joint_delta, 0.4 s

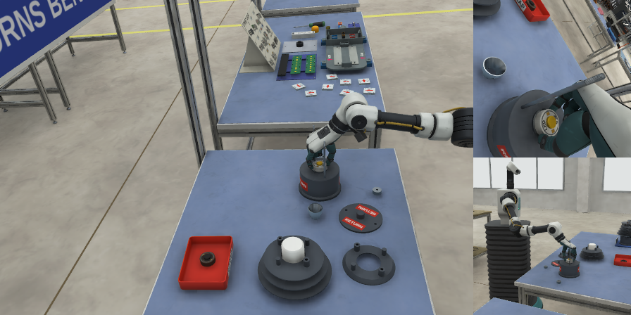R joints 29 49 69 45 -64 -19, 518 -615 100, 0 -17 -99, 100 -1 0, 24, tips 15 20 124, 15 72 125, 7 45 63, -10 43 56, -22 42 51. Torso joints 348. Base. Camera 885 477 923, -8 -83 -56, -98 17 -12

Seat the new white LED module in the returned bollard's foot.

R500502505501495503485t502522494i503477494m500499501r500500500l500500500 B500500500
